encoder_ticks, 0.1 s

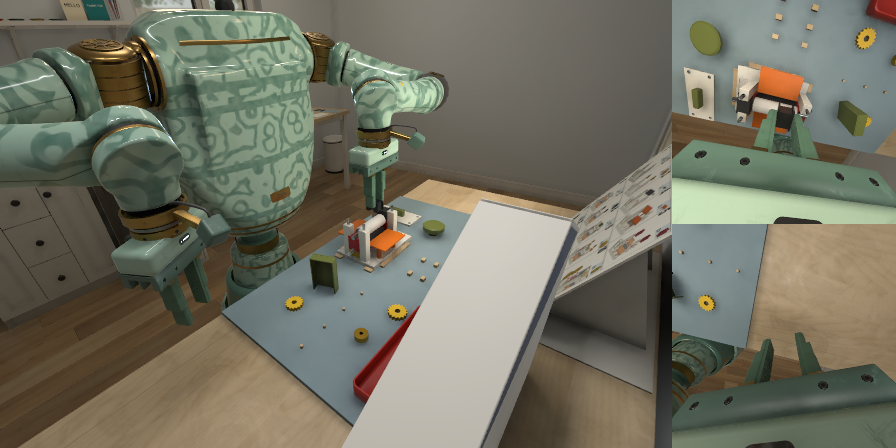R joints 80 75 -83 128 112 -102 54, 367 -327 160, 0 0 -100, 50 -87 0, 31. L joints 77 30 -81 121 116 -121 132, 369 86 157, 0 0 -100, 2 -100 0, 21. Torso joints 329. Base. Camera 739 -423 450, -61 63 -49, 74 67 -7
2955,2905,1105,3499,3328,883,2665,31,2925,2385,1128,3423,3369,667,3547,21,329,0,0,2048

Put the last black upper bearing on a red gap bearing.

2958,2906,1106,3500,3331,881,2667,31,2933,2324,1109,3422,3368,669,3597,0,327,0,0,2048
